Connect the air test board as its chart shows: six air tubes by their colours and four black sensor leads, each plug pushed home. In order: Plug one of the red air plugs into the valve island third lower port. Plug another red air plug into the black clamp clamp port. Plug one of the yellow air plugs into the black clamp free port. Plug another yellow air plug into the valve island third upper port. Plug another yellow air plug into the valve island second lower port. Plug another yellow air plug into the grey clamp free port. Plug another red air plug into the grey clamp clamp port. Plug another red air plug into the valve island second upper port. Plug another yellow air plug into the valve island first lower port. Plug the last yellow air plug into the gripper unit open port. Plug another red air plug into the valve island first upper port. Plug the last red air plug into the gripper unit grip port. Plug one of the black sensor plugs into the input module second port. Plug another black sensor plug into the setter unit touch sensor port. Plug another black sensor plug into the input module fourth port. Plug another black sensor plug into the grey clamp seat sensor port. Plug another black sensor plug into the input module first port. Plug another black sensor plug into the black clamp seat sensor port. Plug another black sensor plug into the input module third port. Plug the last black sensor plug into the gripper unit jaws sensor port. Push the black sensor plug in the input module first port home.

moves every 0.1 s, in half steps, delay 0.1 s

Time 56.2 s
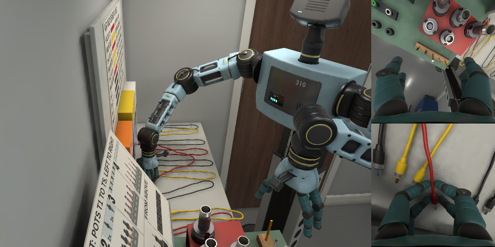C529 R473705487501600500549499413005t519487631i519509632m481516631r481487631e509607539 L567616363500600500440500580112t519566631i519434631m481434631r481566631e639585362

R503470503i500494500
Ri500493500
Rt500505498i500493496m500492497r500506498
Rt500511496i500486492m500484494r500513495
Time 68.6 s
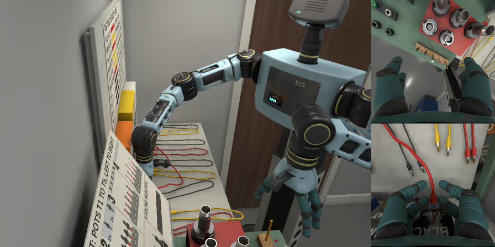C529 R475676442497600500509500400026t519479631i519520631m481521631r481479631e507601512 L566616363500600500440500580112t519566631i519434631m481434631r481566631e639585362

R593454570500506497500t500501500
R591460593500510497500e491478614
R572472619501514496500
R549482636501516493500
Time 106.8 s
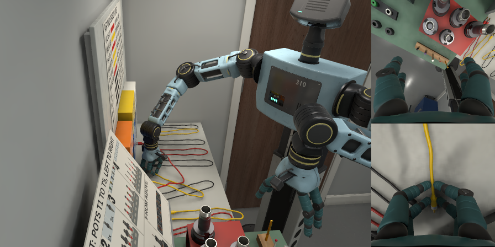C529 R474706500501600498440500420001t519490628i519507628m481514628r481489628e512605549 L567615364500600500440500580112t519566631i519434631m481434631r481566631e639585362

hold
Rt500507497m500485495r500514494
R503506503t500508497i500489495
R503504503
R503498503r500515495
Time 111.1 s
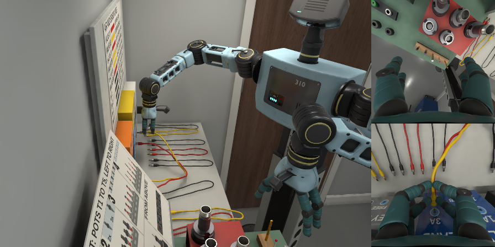C529 R468666523497600500507500400000t519491629i519506628m481512629r481490630e522585573 L567615364500600500440500580112t519566631i519434631m481434631r481566631e639585362

R490502499
R491502498
R493502499
R494500500
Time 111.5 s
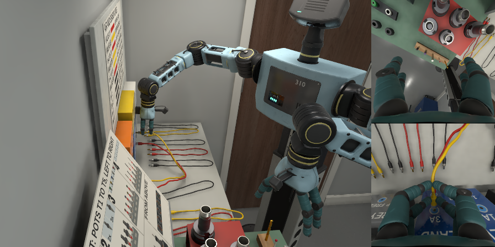C529 R466666523496600499508500400000t519491629i519506628m481512629r481490630e522586572 L567615364500600500440500580112t519566631i519434631m481434631r481566631e639585362

hold
hold
hold
R497502500t500515493i500478487m500475487r500525486
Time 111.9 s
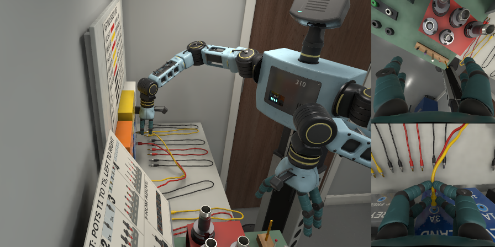C529 R466666523496600499508500400000t519491629i519506628m481512629r481490630e521586572 L567615364500600500440500580112t519566631i519434631m481434631r481566631e639585362

R497502500t500514493i500479488m500476487r500524486
R494500500i500480488m500476488r500524487
R490500499m500477488r500523487
R486500498t500513494i500480489r500523488
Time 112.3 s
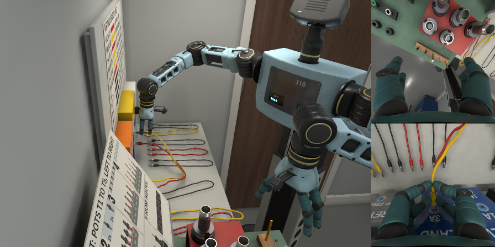C529 R465667523496600499508500400000t519491629i519507629m481512629r481490630e521586572 L567615364500600500440500580112t519566631i519434631m481434631r481566631e639585362

R483502498i500481489m500477489
R480502498m500478489r500522488
R477502499
R477502499
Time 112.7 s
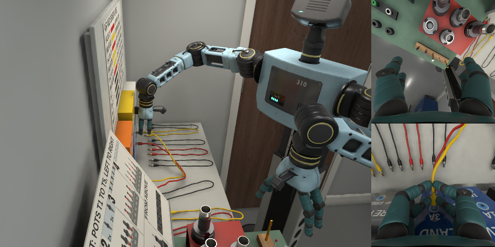C529 R464666523496600500508500400000t519491629i519507629m481512629r481490630e520587571 L568615364500600500440500580112t519566631i519434631m481434631r481566631e639585362

R480502498
R480502498
hold
hold
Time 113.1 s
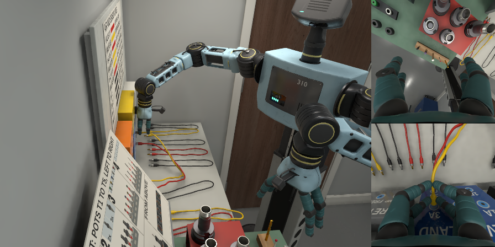C529 R463666523496600500508500400000t519491629i519507629m481512629r481490630e519587570 L568615364500600500440500580112t519566631i519434631m481434631r481566631e639585362

R483504498
R493502499t500510495i500485491m500481491r500519490
R502500501t500501499i500497498m500492497r500507497
R503500500500500500500t500491502i500510502m500505501r500494501
R504496501t500489502i500514503m500508502r500490502
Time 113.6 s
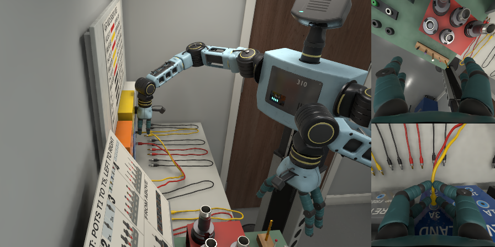C529 R463666523496600500508500400000t519491629i519507629m481512629r481489630e520587570 L567615364500600500440500580112t519566631i519434631m481434631r481566631e639585362

R511484502t500488502i500515503m500510502r500490501
R527468508t500494501i500509502r500492501
R560454529t500498500i500503500m500503500r500497500
R587450552500498497500
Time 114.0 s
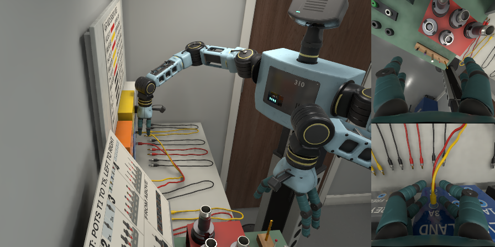C529 R464664523496600500508500400025t519479631i519520631m481520631r481479631e521585572 L566616364500600500440500580112t519566631i519434631m481434631r481566631e639585362

R598462586500494497500r500501500e588454572
R588480612501492496500e601456567
R563504635500492494500e594466553
R538522648501490493500
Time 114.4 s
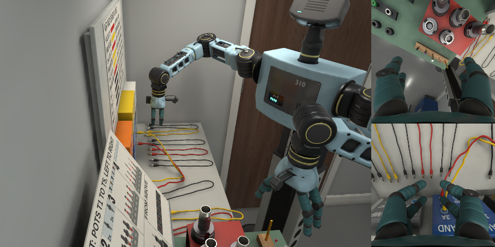C529 R480657538496600500511500401025t519479631i519520631m481521631r481479631e540576586 L567615364500600500440500580112t519566631i519434631m481434631r481566631e639585362

R517534653501490493500
R507542653501490493500
R501558642501490496500
R497574625503490497500
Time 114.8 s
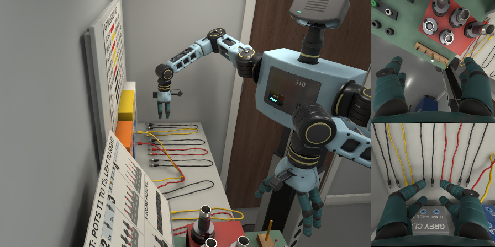C529 R483664564501600499517499401025t519479631i519520631m481521631r481479631e546573589 L567615364500600500440500580112t519566631i519434631m481434631r481566631e639585362

R492594594
R486608565503494500500
R473612540503496500500
R459606523
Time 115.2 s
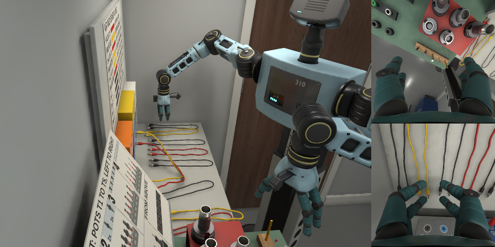C529 R481680580502600499521499402025t519479631i519520631m481521631r481479631e538579585 L567615364500600500440500580112t519566631i519434631m481434631r481566631e639585362

R437582508
R422554498
R437528493
hold
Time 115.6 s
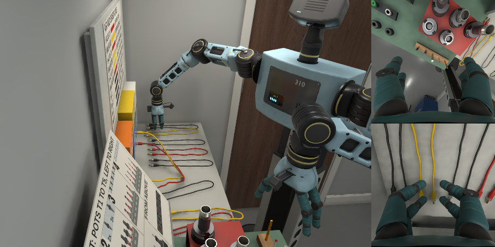C529 R472693582503600500522499402025t519479631i519520631m481521631r481479631e527586577 L566615364500600500440500580112t519566631i519434631m481434631r481566631e639585362

R490502494502500501500
hold
hold
hold
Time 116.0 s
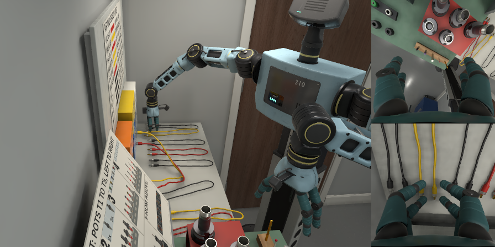C529 R467695581503600501522500402025t519479631i519520631m481521631r481479631e523589574 L567615364500600500440500580112t519566631i519434631m481434631r481566631e639585362

hold
hold
hold
hold
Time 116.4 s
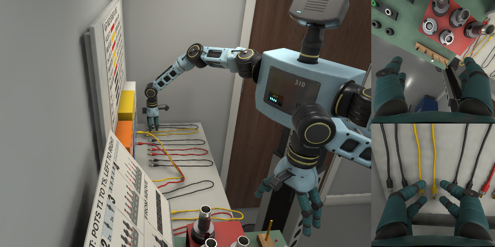C529 R467695581503600501522500402025t519479631i519520631m481521631r481479631e523589574 L567615364500600500440500580112t519566631i519434631m481434631r481566631e639585362

R504520495
R507540492
R507552492
R507548495
R504542498
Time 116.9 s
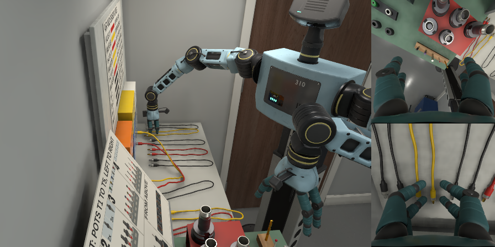C529 R468700580503600500522500402025t519479631i519520631m481521631r481479631e521592571 L567615364500600500440500580112t519566631i519434631m481434631r481566631e639585362

R506534500
R504522501
R504512498500498500500
Rm500500501
